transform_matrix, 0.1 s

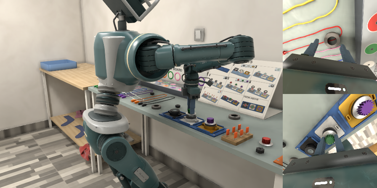R 316 -121 63, 1 0 -100, -32 -95 0, 29. L 354 704 41, -2 0 -100, 94 -33 -2, 69. Base. Camera -372 -1037 456, 41 87 -26, 90 -43 -3
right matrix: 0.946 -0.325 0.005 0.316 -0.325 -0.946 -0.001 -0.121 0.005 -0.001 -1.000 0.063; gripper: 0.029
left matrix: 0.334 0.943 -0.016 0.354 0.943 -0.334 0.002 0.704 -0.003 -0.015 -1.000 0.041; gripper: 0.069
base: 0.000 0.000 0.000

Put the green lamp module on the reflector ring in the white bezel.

right matrix: 0.946 -0.324 0.006 0.317 -0.324 -0.946 0.000 -0.120 0.006 -0.002 -1.000 0.056; gripper: 0.023
left matrix: 0.334 0.943 -0.016 0.354 0.943 -0.334 0.002 0.704 -0.003 -0.016 -1.000 0.041
